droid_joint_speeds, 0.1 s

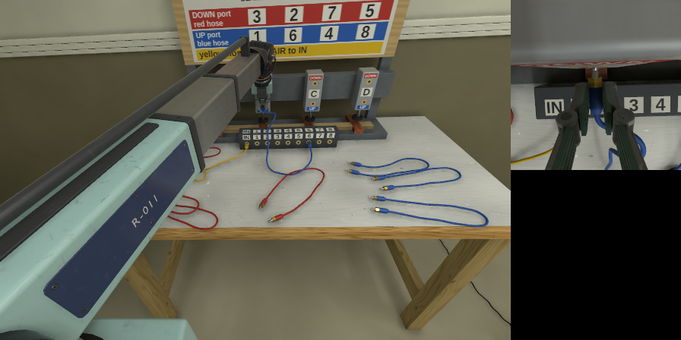R joints 16 92 174 174 7 -68 -17, 918 -229 173, 41 0 -91, -1 -100 0, 13. Torso joints 715. Base. Camera 27 -236 563, 78 4 -62, 2 -100 -5

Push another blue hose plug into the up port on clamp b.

[-0.02, 0.00, 0.022, 0.021, -0.01, 0.00, 0.02, 1.00, 0.000, 0.000, 0.000, 0.00]
